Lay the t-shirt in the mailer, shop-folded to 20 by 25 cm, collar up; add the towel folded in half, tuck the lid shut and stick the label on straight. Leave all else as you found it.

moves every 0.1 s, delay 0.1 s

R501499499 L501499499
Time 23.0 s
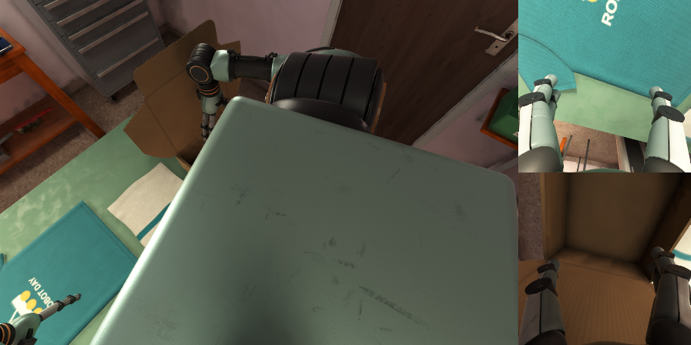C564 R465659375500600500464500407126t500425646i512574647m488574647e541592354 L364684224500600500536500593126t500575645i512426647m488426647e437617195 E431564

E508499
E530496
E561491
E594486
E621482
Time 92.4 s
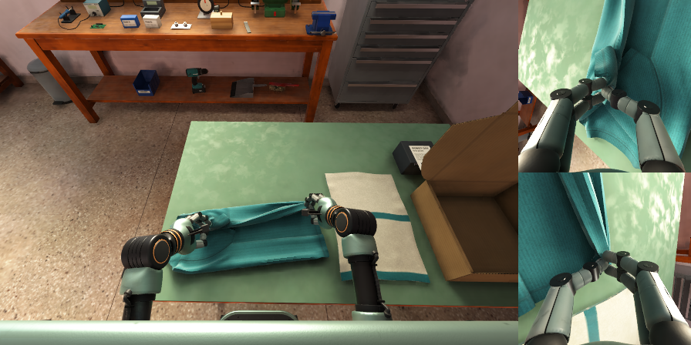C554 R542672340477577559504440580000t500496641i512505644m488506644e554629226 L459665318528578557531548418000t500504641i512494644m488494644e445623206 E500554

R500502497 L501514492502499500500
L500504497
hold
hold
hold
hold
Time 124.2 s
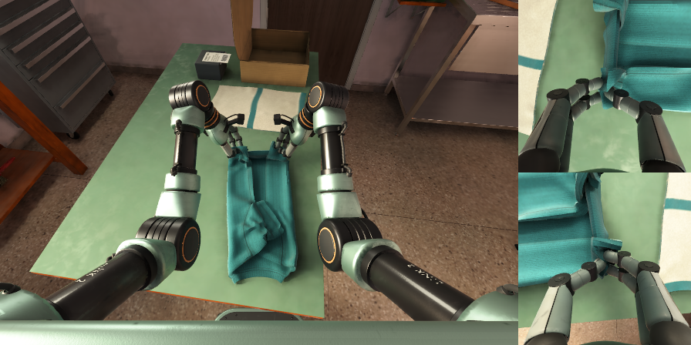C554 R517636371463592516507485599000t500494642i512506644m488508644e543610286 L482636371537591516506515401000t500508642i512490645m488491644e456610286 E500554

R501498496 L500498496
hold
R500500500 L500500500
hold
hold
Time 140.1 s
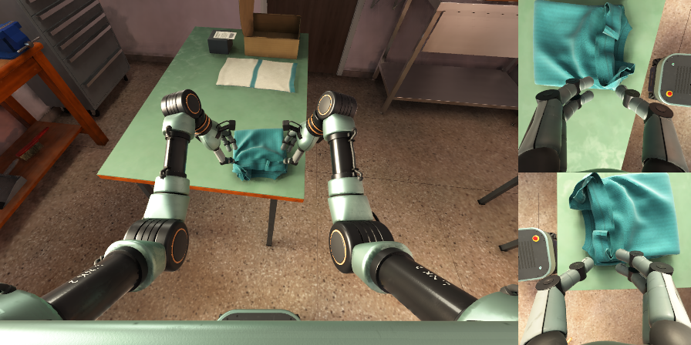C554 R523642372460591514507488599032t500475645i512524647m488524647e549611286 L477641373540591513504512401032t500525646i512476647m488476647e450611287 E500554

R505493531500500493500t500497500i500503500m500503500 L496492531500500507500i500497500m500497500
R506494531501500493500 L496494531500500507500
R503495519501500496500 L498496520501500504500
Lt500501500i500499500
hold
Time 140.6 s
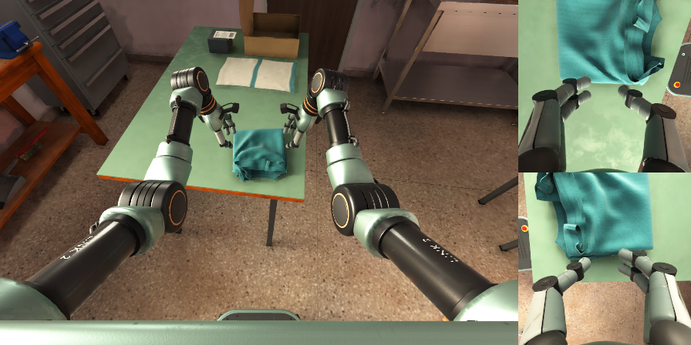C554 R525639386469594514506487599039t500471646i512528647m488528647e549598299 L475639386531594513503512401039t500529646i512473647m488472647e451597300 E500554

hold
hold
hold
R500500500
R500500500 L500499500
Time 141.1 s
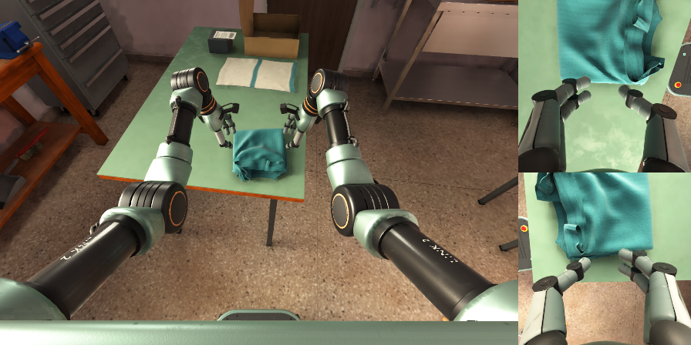C554 R525639386469594514506487599039t500471646i512528647m488528647e549598299 L475639386531594513503513401040t500529646i512472647m488472647e451597300 E500554

hold
hold
hold
B503500500
B513500500
B526500500
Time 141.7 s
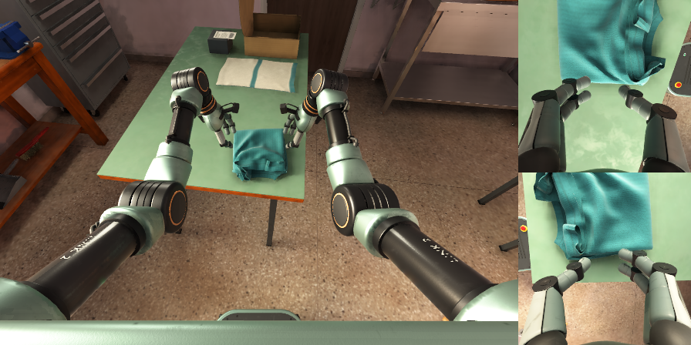C554 R525639387469594515506487599039t500471646i512528647m488528647e549598300 L475639387531594513503513401040t500529646i512472647m488472647e451597301 E500554

B538500500
B545500500
B547500500
B543500500
B535500500
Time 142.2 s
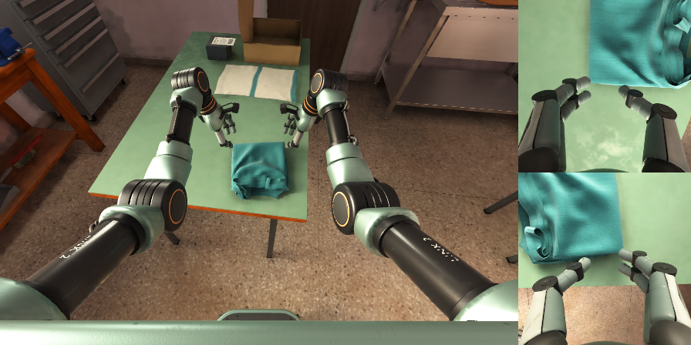C554 R525640387469594514506487599039t500471646i512528647m488528647e549597302 L475640387531594513503513401040t500529646i512472647m488472647e451596303 E500554

B523500500
R500496495 B511500500
hold
hold
hold
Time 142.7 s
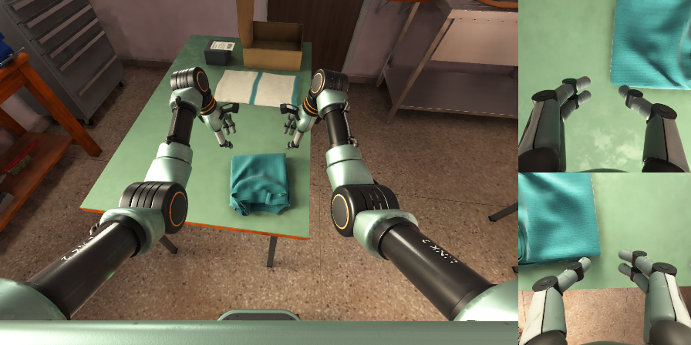C554 R525640385469594514506487599039t500471646i512528647m488528647e549598297 L475639386531594513503513401040t500529646i512472647m488472647e451597298 E500554

hold
L499501501
hold
hold
hold
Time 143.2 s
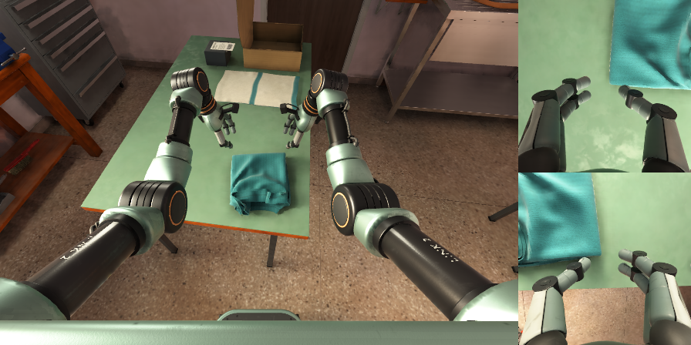C554 R525640386469594514506487599039t500471646i512528647m488528647e549598299 L475639387531594513503513401040t500529646i512472647m488472647e451597300 E500554

hold
R500499499
B507500500
B520500500
B531500500
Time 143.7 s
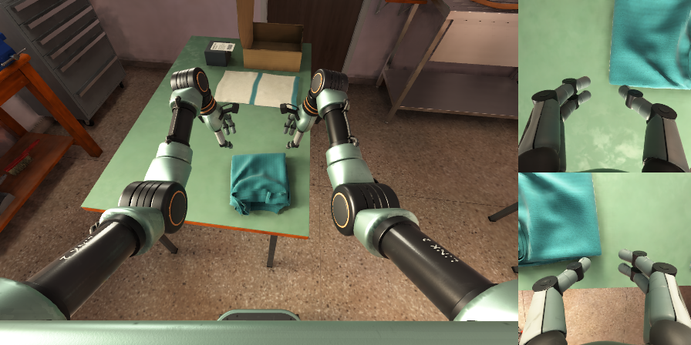C554 R525639387469594515506486599039t500471646i512528647m488528647e549598300 L475639387531594513503513401040t500529646i512472647m488472647e451597301 E500554

B532500500
B525500501
B512500501
hold
hold
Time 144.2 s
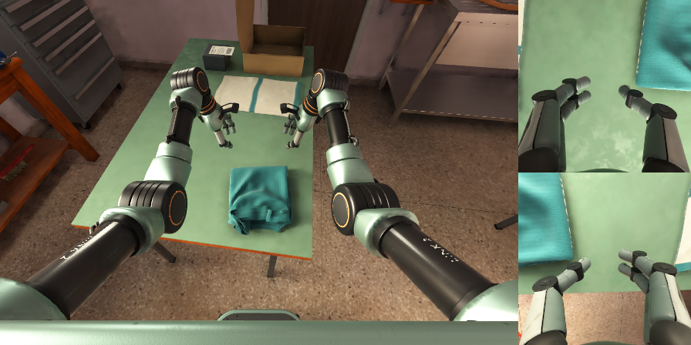C555 R525640385469594514506488599039t500471646i512528647m488528647e549598296 L475640385531594512503512401040t500529646i512472647m488472647e451597297 E500554

hold
hold
hold
hold
hold
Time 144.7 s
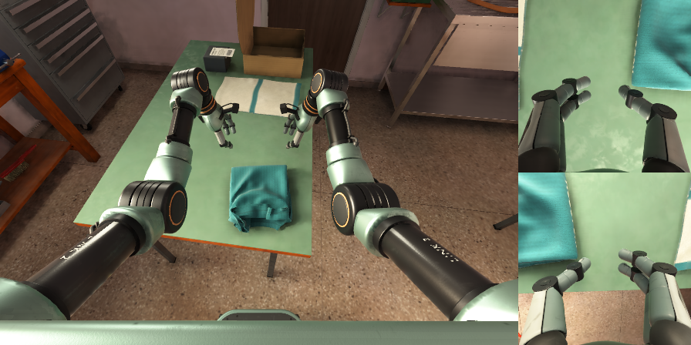C554 R525639387469594515506487599039t500471646i512528647m488528647e549598300 L475639387531594513503513401040t500529646i512472647m488472647e451597300 E500554

hold
hold
R498503496498499499500 L502503495498501501500t500499500i500501500
R496507492497499499500t500501500i500499500m500499500 L504507491497501501500m500501500
R494508490496499499500 L505508489496501501500t500495499i500503499m500504499
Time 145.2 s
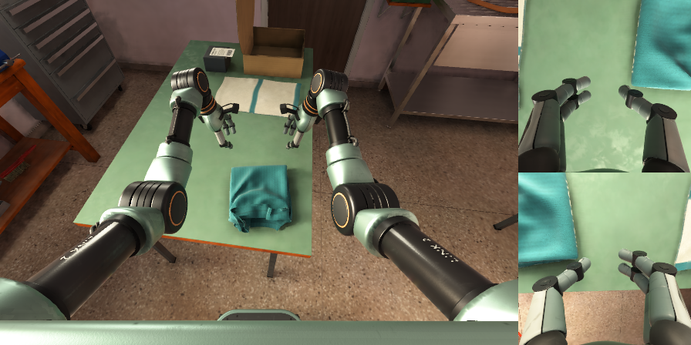C554 R525640386470594513505488599039t500471646i512528647m488528647e549598300 L476640386530594512502512401040t500529646i512472647m488472647e451597300 E500554

R494507490496499499500 L504507488496501501500t500499500i500501500m500501500
R495506490496499499500t500504499i500496499m500497499 L505507488496501501500t500496499i500503499m500503499
R495508489496499499500t500501500i500499500m500499500 L505508488496501502500t500501500i500499500m500499500
R494508490496499498500t500505499i500496499m500496499 L505508489496502502500t500500501i500501500m500501500
R495508491496498498500t500501500i500499500m500499500 L505508489496502501500t500501500i500499500m500499500
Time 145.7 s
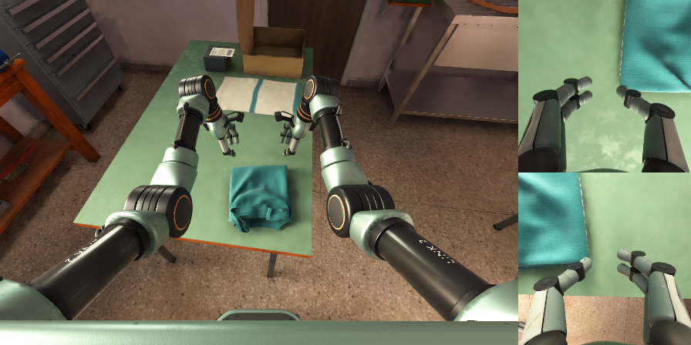C554 R522645381471596505503495600035t500474645i512525646m488526646e546598298 L478645380528596504500504400034t500526645i512475646m488475646e453599298 E500554

R495507491496498499500t500504500i500497500m500497500 L504507489496501501500t500496499i500502500m500503500
R495507490496499499500t500500501i500500501m500499501 L504508488496501501500t500498500m500502501
R494507490496499499500t500503500i500498500m500498500 L505508489496501501500t500495499i500503500m500503500
R494508489496499499500t500500501i500499500m500500501 L505508489496501502500t500500501m500501500
R495508490496499499500t500499500i500499500 L505507489496501502500t500497499i500502500m500503499
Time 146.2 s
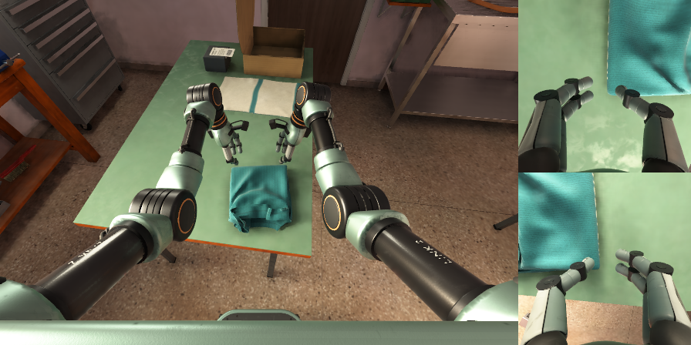C554 R519650376474596497501503600030t500476645i512524647m488523647e544598298 L481650374526596496498497400031t500524645i512476646m488476647e455599297 E500554

R495508490496499499500 L505507489496501501500t500501501i500501501m500501500
R497503494t500499500m500499500 L502504493t500501500m500500501
R499500497 Lm500499500
hold
hold
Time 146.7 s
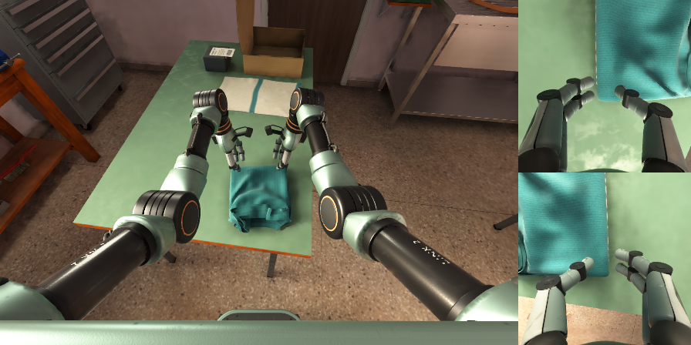C554 R517653373475597492499508600030t500476646i512523647m488523647e543598298 L482653371524597491497492400029t500524645i512477647m488477647e457600297 E500554

hold
hold
L500498498
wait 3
R501501497 L500502498
R502504495 L500505498
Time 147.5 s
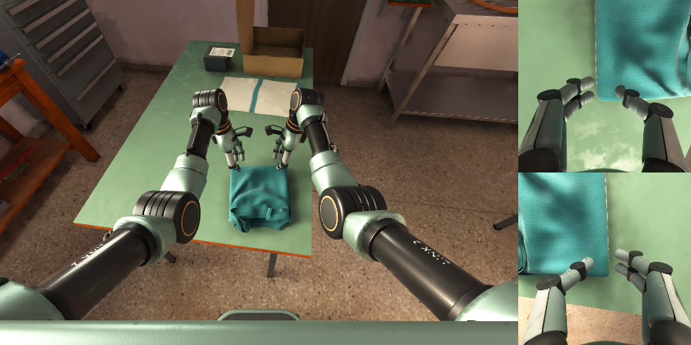C554 R517653373475597492499508600030t500476646i512523647m488523647e543598298 L482653370524597491497492400030t500524645i512477647m488477646e457600296 E500554

R502506494 L500507498
R501506494 L500507499
R501506495 L500506498
R501505495 L500506498
R501504496 L500505498
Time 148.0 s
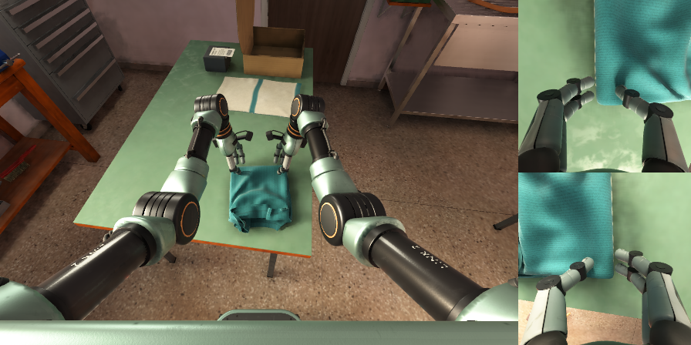C554 R518657370475597492499508600030t500476646i512523647m488523647e543601296 L482657370524597491497492400030t500524645i512477647m488477646e457600296 E500554

R501504497 L500504499
R501503499 L500503499
R500503499 L499503499
R500503499 L499503498
R500503499 L500503498
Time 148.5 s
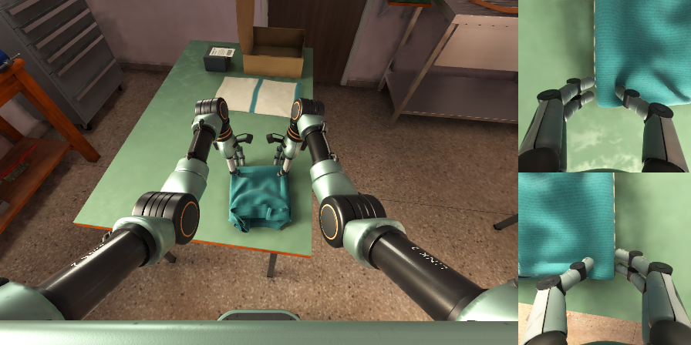C554 R518659370475597492499508600030t500476646i512523647m488523647e543601295 L482660370524597491497492400030t500524645i512477647m488477646e456600296 E500554

hold
L500500499
Rt500501500m500498500 Li500501499
R500500498t500504499i500497499m500496499 Lt500497500i500504499m500502500
Rt500503500i500497500m500497500 Li500503499m500503500
Rt500506498i500495499m500495498 Lt500495499i500504499m500504499
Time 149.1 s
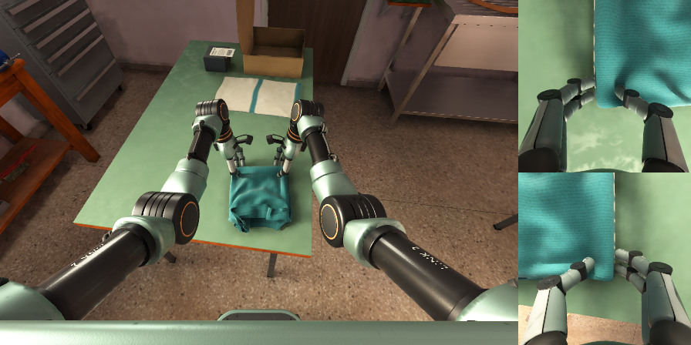C554 R518660370475597492499508600027t500477645i512522646m488521647e543601295 L482660370524597491497492400027t500523645i512479646m488478646e456600296 E500554

Rt500512496i500491498m500490497 Lt500487495i500510497m500510497
Rt500516494i500488496m500487496 Lt500481492i500515495m500514495
Rt500514495i500489497 Lt500481492i500515495m500515495
Rt500509497m500492498 Lm500511497
Rt500505499i500496499m500495499 Lt500492498i500508498m500508498
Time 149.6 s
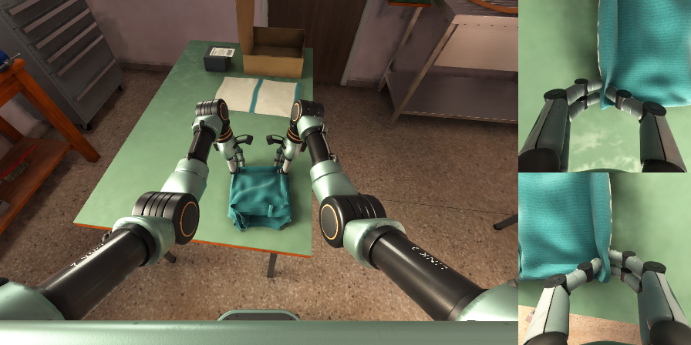C554 R518660370475597492499508600006t500489642i512512644m488511644e543601295 L482660370524597491497492400004t500509640i512489643m488488643e456600296 E500554

R500499499t500504499m500496499 Lt500493498m500507498
Rt500505499i500496499m500495499 Lt500491497i500509497m500509497
Rt500507498i500494499m500494498 Lt500489496i500511497m500510497
Rt500510496i500492498m500492497 Lt500486494i500513495m500512496
Rt500515493i500488495m500487495 Lt500485493i500514495m500514495
Rt500517491i500486494m500485494 Lt500482490i500517492m500517493
Rt500520490i500485493m500483493 Lt500481490
Rt500522488i500483492m500481491 Lt500479488i500519491m500518491
Rt500523486i500482491m500480490 Lt500478488i500520491m500519491
Rt500524486i500481491m500479490 Lt500478487i500520490
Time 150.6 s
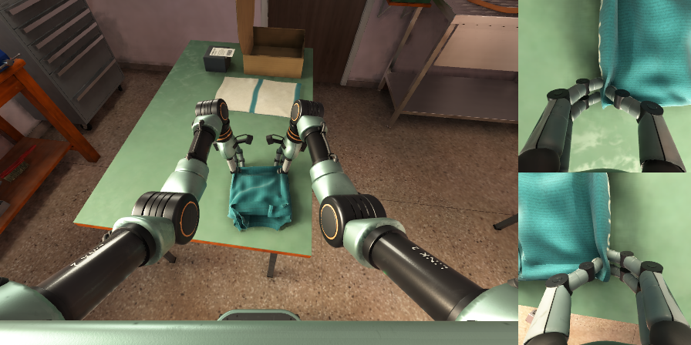C554 R518660370475597492499508600002t500491643i512510645m488511645e543601295 L482660370524597491497492400001t500509642i512491645m488489645e456600297 E500554

Lm500520491
Lt500477487
hold
Lm500520490
Li500521490
hold
hold
hold
hold
Lt500477486m500521490
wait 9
R500496499501500500500 L500496498501500500500
R500492499502501500500 L500491498502499500500
R500489499503501500500 L500489499503499499500
R501487499504501501500 L500487499504499499500
R501487498504501501500 L500486499504499499500
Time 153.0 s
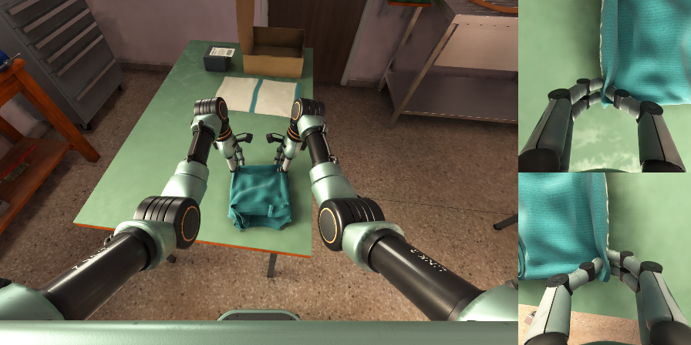C554 R518657370475597495500505600002t500491643i512510645m488510645e543603294 L482657370525597494498494400001t500509642i512491645m488490645e457602294 E500554

R501486499505501501500 L500485499504499499500
R500485500505501501500 L500484500505499499500i500521489
R500485501504501501500 L500485500505499499500
R500485501504501501500 L500484502505499499500
R500484502505501501500 L499483503505499499500
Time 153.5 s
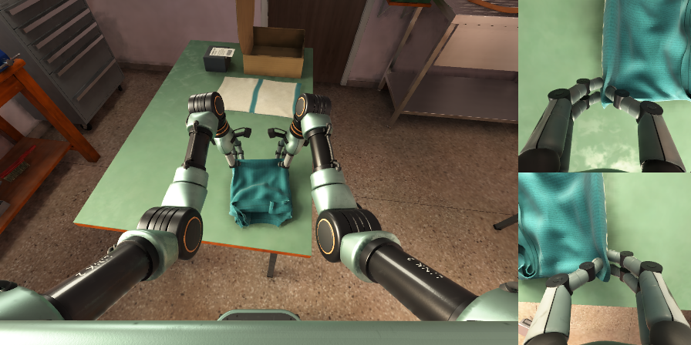C554 R518650371473596504502497600002t500491643i512510645m488511645e542606290 L482650371527596503500503400001t500509642i512491645m488490645e458606291 E500554

R500482504506502501500 L499482504505498499500
R500481505506502501500 L500481505505498499500
R500481506506502501500 L500481506506499499500
R501482507506502501500 L500481507507499499500
R501480509507502501500 L500480508507498499500
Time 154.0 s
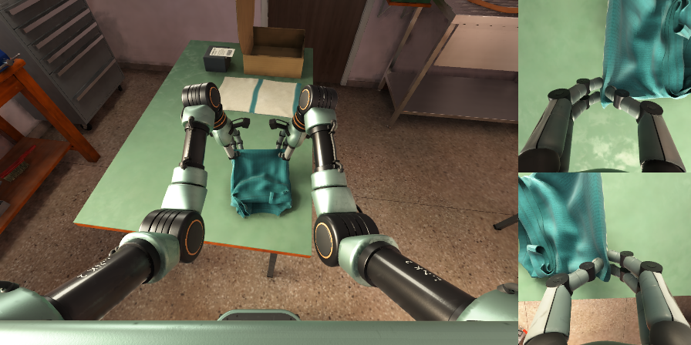C554 R518641374472595515506486599002t500491643i512510645m488511645e541607288 L482640374529595513503513401001t500509642i512491646m488489645e459606290 E500554

R501479509507502501500m500478489 L499479509507497499500
R500478510507502501500 L499478510507498499500
R500477511507502501500i500480490 L500478511507498498500
R501477511508503501500 L500477512508497498500
R501477512508503501500 L500477512508497499500
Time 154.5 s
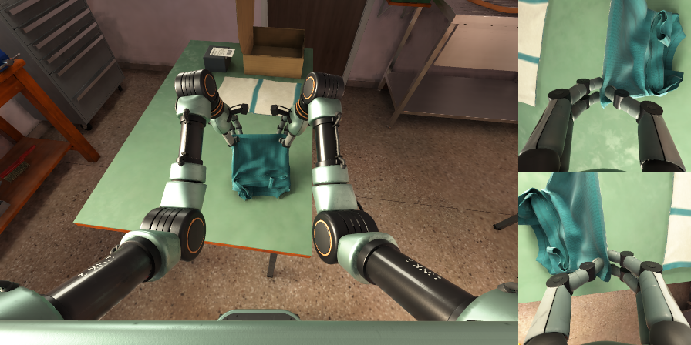C554 R518630380471591528510474596002t500491643i512510645m488511646e540606290 L482629380530592527507526404001t500508642i512491646m488489646e459605291 E500554

R501476513508503501500 L500475513508498499500
R501474514509503502500 L500475513509498498500
R500473515509503502500 L500475514509497498500
R500475514508503501500 L500476514508497498500
R500485508505501501500 L500484508505498499500
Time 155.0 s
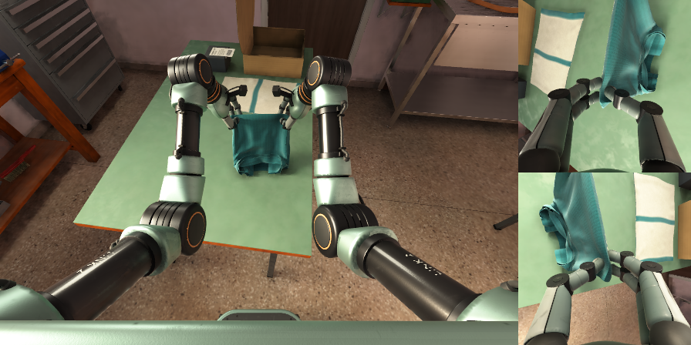C554 R519617388470585543516460590002t500491642i512510645m488511646e540604292 L482616388531585542513540409001t500508642i512490646m488489646e460603293 E500554

hold
R501498498501500500500
hold
R500499499
hold
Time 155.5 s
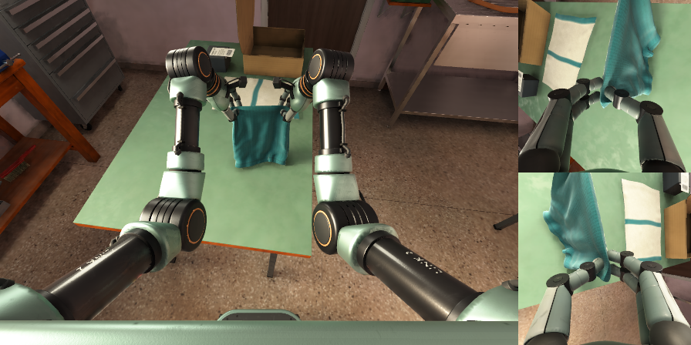C554 R519613390470583548517456588002t500492642i512510645m488511646e540603293 L482613391531583546515544411001t500508642i512490646m488489646e460602294 E500554

R500499499
hold
hold
R500498498 L500497499
R500493499e501493501 L500493499e499494501
R500487499e501487502 L500487499e499488500
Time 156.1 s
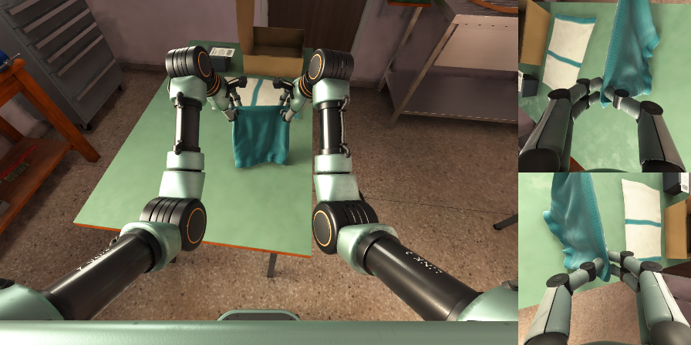C554 R519613390470583548517456588002t500492642i512510645m488511646e540603293 L482612391531583546515544411001t500508642i512490646m488489646e460602294 E500554

R500481499e501481502 L500482498e499482501
R500476498e501478502 L500476498e499478502
R500474498e501476503 L499473498e499477503
R500475498e501477503 L499474499e499477502
R500477499e501477502 L500477499e499478502
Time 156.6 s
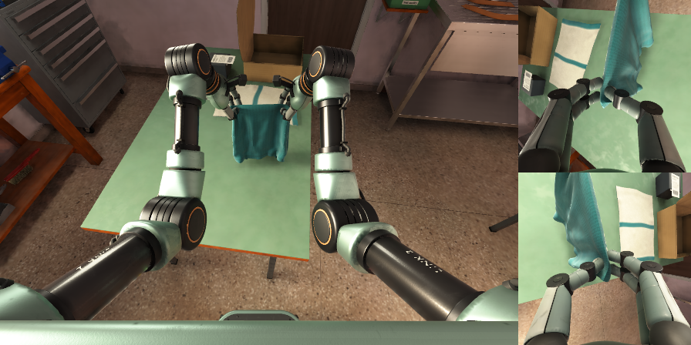C554 R518611391470583548517456588002t500492642i512510645m488511646e540603293 L482611391531583546515544411001t500508642i512490646m488489646e460603294 E500554

R500479499e501478502 L500479499e499479501
R501481499e501479501 L500480499e499480501
R501480498e501479501 L500480499e499479501
R500477498e501478501 L500478499e499478501
R500477498e501477502 L500477498e499478501
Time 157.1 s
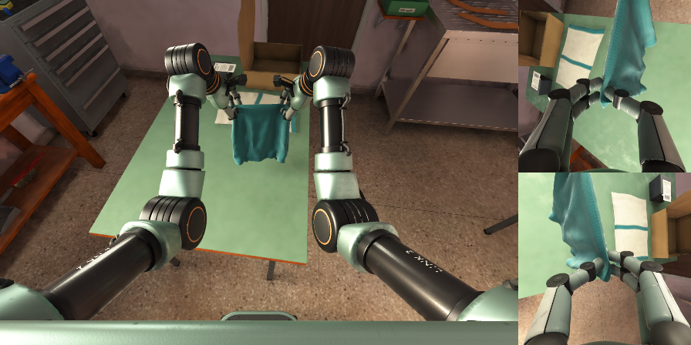C554 R519611390470583548517456588002t500492642i512510645m488511646e540603293 L482611391531583546515544411001t500508642i512490646m488489646e460603294 E500554

R500479498e501478501 L499479498e499479501
R500478499e501478502 L500478499e499478501
R500479499e501478502 L500479499e499479501
R500480499e501479501 L500479499e499479501
R500480498e501479501 L500480498e499479501
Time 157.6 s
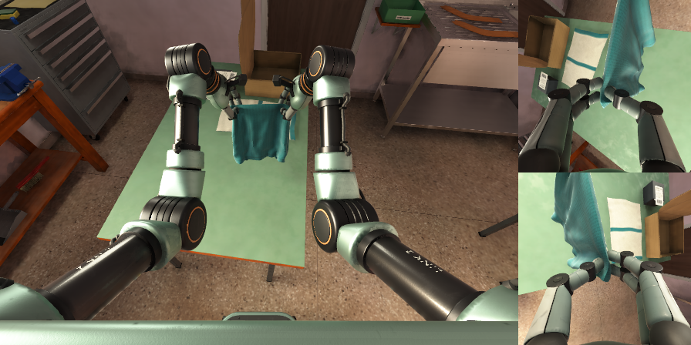C554 R519611390470583548517456588002t500492642i512510645m488511646e540603293 L482611391531583546515544411001t500508642i512490646m488489646e460603294 E500554

R500484498e501481500 L500484498e499481499
R500489498e501486500 L500489498e499487499
hold
L499499499
hold
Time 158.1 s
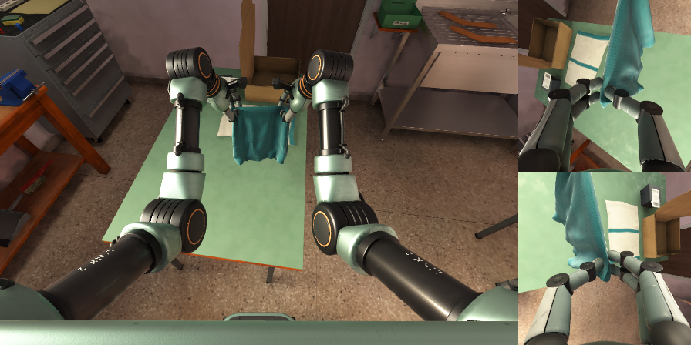C554 R518613390470583547517456588002t500492642i512510645m488511646e540603293 L482613391531583546515544411001t500508642i512490646m488489646e460602294 E500554

hold
hold
hold
hold
hold
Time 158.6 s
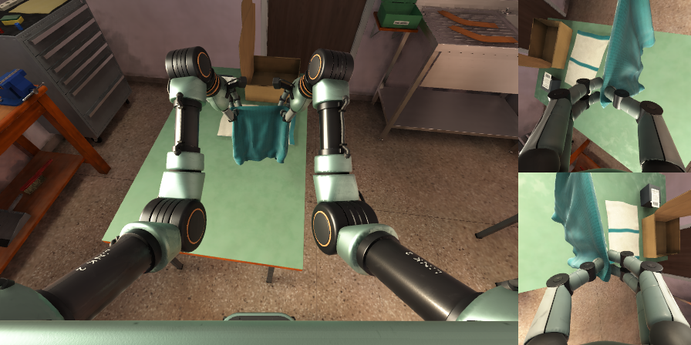C554 R518613390470583548517456588002t500492642i512510645m488511646e540603292 L482613391531583546515544411001t500508642i512490646m488489646e460602294 E500554

hold
hold
hold
hold
hold
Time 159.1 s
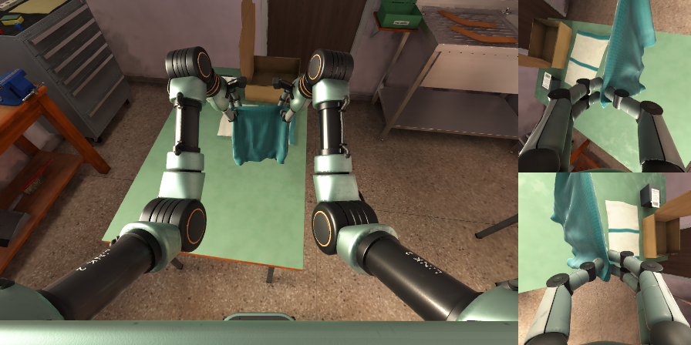C554 R518613390470583548517456588002t500492642i512510645m488511646e540603292 L482613391531583546515544411001t500508642i512490646m488489646e460602293 E500554

hold
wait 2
B500498501
B500494505
R501499499 B501489510
B501482515
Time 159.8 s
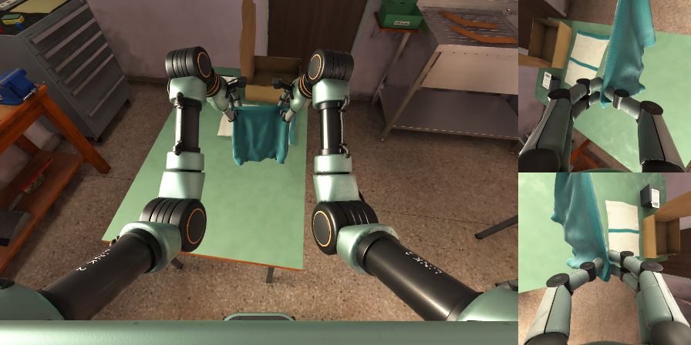C554 R519613390470583548517456588002t500492642i512510645m488511646e540603292 L482613391531583546515544411001t500508642i512490646m488489646e460602294 E500554

B502476519
B502471524
B502466528
B503460533
B504455537
